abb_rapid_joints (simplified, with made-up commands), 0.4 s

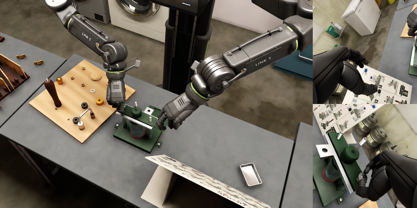R joints 65 33 -91 108 35 -60 57, 491 -20 164, 0 0 -100, 87 50 0, 8, tips 14 24 91, 15 52 92, 5 38 54, -9 35 48, -18 34 44. L joints 114 54 -123 101 99 -37 3, 558 205 321, 0 0 -100, -76 64 0, 50, tips 12 -8 104, 20 -70 106, 5 -71 105, -8 -34 56, -18 -33 50. Torso joints 805. Base. Camera 964 340 985, -53 -25 -81, -45 89 2
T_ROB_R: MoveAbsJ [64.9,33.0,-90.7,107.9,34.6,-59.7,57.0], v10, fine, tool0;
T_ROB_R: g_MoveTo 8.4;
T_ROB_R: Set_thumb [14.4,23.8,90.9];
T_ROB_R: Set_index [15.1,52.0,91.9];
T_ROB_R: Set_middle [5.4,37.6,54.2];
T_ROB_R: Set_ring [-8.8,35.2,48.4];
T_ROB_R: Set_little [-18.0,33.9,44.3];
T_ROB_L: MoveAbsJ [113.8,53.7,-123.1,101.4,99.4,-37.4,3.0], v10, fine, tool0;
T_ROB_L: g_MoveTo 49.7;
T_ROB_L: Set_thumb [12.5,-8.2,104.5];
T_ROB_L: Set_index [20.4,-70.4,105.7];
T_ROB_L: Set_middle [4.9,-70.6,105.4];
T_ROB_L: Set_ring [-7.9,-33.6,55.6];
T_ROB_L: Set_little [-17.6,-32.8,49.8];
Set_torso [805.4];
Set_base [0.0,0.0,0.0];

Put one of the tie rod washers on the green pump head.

T_ROB_R: MoveAbsJ [63.7,32.5,-91.1,106.8,33.3,-58.7,57.2], v30, fine, tool0;
T_ROB_R: g_MoveTo 0.0;
T_ROB_R: Set_thumb [14.8,27.7,89.4];
T_ROB_R: Set_index [15.9,47.3,90.3];
T_ROB_R: Set_middle [5.4,37.1,54.5];
T_ROB_R: Set_ring [-8.6,34.9,48.5];
T_ROB_R: Set_little [-17.6,34.0,44.4];
T_ROB_L: g_MoveTo 49.6;
T_ROB_L: Set_thumb [12.6,-8.1,104.4];
T_ROB_L: Set_index [20.3,-69.8,105.7];
T_ROB_L: Set_middle [4.9,-70.8,105.5];
T_ROB_L: Set_ring [-8.0,-33.6,55.7];
T_ROB_L: Set_little [-17.4,-32.4,49.5];
